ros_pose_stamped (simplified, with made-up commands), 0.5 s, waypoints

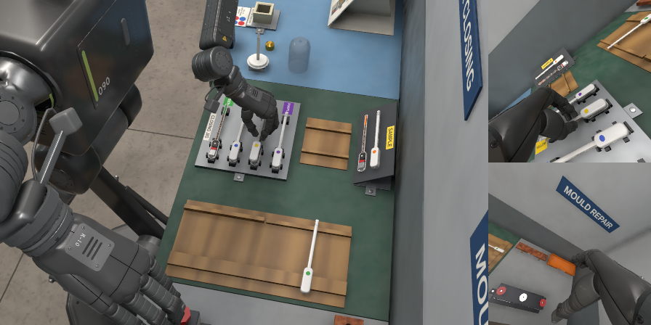R 310 -383 494, 0 0 -100, 100 0 0, 96, tips 15 -12 123, 21 106 124, 4 106 125, -13 107 122, -28 104 102. L 250 253 41, 5 -1 -100, -98 -17 -5, 4, tips 15 -36 125, 24 -54 126, 6 -55 126, -10 -42 58, -22 -41 53. Base. Camera 532 -590 1102, -22 56 -80, 93 36 0
right_pose: {position: {x: 0.3103, y: -0.3827, z: 0.4942}, orientation: {x: -0.707, y: -0.707, z: -0.001, w: 0.001}}
right_gripper: {position: 0.0960}
right_thumb: {thumb_x: 0.0149, thumb_y: -0.0120, thumb_z: 0.1231}
right_index: {index_x: 0.0211, index_y: 0.1056, index_z: 0.1242}
right_middle: {middle_x: 0.0039, middle_y: 0.1063, middle_z: 0.1253}
right_ring: {ring_x: -0.0125, ring_y: 0.1067, ring_z: 0.1216}
right_little: {little_x: -0.0282, little_y: 0.1044, little_z: 0.1022}
left_pose: {position: {x: 0.2498, y: 0.2533, z: 0.0412}, orientation: {x: -0.766, y: 0.642, z: -0.024, w: 0.013}}
left_gripper: {position: 0.0038}
left_thumb: {thumb_x: 0.0145, thumb_y: -0.0356, thumb_z: 0.1247}
left_index: {index_x: 0.0237, index_y: -0.0541, index_z: 0.1261}
left_middle: {middle_x: 0.0065, middle_y: -0.0547, middle_z: 0.1257}
left_ring: {ring_x: -0.0102, ring_y: -0.0416, ring_z: 0.0582}
left_little: {little_x: -0.0216, little_y: -0.0410, little_z: 0.0530}
base: {forward: 0.0000, left: 0.0000, turn_left: 0.000}

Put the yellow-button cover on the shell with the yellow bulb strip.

right_pose: {position: {x: 0.3100, y: -0.3825, z: 0.4944}, orientation: {x: -0.707, y: -0.707, z: 0.000, w: 0.001}}
left_pose: {position: {x: 0.2513, y: 0.2528, z: 0.0307}, orientation: {x: -0.772, y: 0.635, z: -0.038, w: 0.019}}
left_gripper: {position: 0.0000}
left_thumb: {thumb_x: 0.0145, thumb_y: -0.0396, thumb_z: 0.1242}
left_index: {index_x: 0.0237, index_y: -0.0521, index_z: 0.1256}
left_middle: {middle_x: 0.0059, middle_y: -0.0510, middle_z: 0.1251}
left_ring: {ring_x: -0.0104, ring_y: -0.0417, ring_z: 0.0578}
left_little: {little_x: -0.0212, little_y: -0.0410, little_z: 0.0530}
base: {forward: 0.0004, left: -0.0006, turn_left: -0.001}
